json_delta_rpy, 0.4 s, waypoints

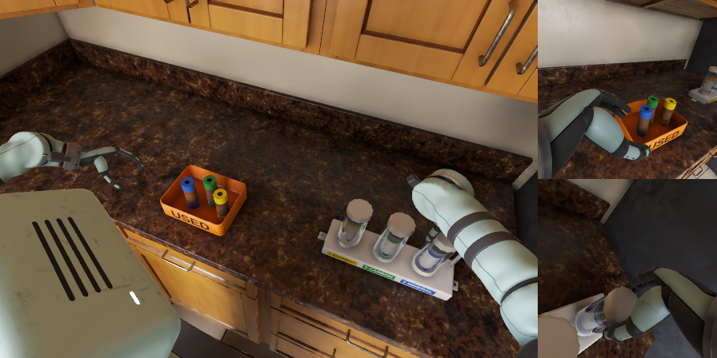R 558 -401 176, -1 0 -100, 53 -85 -1, 63, tips 13 1 104, 17 77 105, 3 77 105. L 374 331 176, -3 -75 -66, -100 4 -1, 56, tips 13 -5 104, 18 -74 105, 3 -73 105. Base. Camera 78 -210 777, 57 29 -77, 46 -89 1

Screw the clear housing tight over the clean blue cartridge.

{"right": {"position": {"x": -1.1, "y": 0.2, "z": -0.6}, "rotation": {"roll": 0.5, "pitch": 0.0, "yaw": 51.6}, "thumb": {"thumb_x": 0.0, "thumb_y": 0.6, "thumb_z": 0.0}, "index": {"index_x": -0.1, "index_y": 0.7, "index_z": -0.1}, "middle": {"middle_x": 1.0, "middle_y": 0.3, "middle_z": 0.0}}, "left": {"position": {"x": 0.7, "y": 0.3, "z": -0.3}, "thumb": {"thumb_x": -0.3, "thumb_y": 0.7, "thumb_z": -0.1}, "index": {"index_x": 0.0, "index_y": -0.2, "index_z": 0.0}, "middle": {"middle_x": 0.1, "middle_y": -0.2, "middle_z": -0.2}}}
